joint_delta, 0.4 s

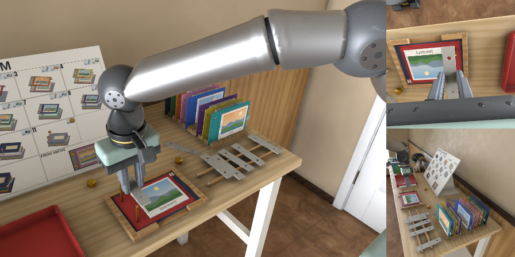R joints -52 49 -10 66 3 66 46, 496 462 86, 5 -6 -100, 2 100 -6, 21. Torso joints 450. Camera 51 685 536, 65 -54 -53, -61 -79 6

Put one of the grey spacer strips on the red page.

R495520501476498502506495
